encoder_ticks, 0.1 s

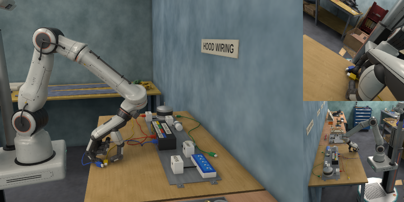R joints 24 14 115 -48 104 140, 349 -224 -4, -3 -13 -99, -99 13 1, 15, tips 24 41 155, 24 93 157, 9 61 105, -14 58 94, -30 55 85. Torso joints 411. Base. Camera 251 -1172 483, 29 93 -24, 95 -30 -2
2315,2213,3353,1497,3234,3639,15,24,41,155,24,93,157,9,61,105,-14,58,94,-30,55,85,411,0,0,2048

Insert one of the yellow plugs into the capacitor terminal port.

2314,2212,3353,1497,3233,3641,15,24,41,155,24,93,156,9,62,105,-14,58,93,-30,55,84,411,0,0,2048
